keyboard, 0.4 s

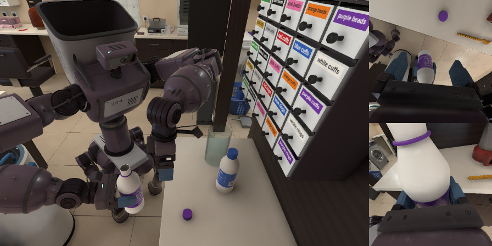R -154 544 350, 97 14 18, 18 0 -98, 68. L -48 444 375, -2 99 -12, 15 -11 -98, 94. Camera 663, 2 61 79, 100 -3 0

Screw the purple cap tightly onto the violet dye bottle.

R> a7 f13 w1 x14 L> d37 f81 s24 i5 q21 j1
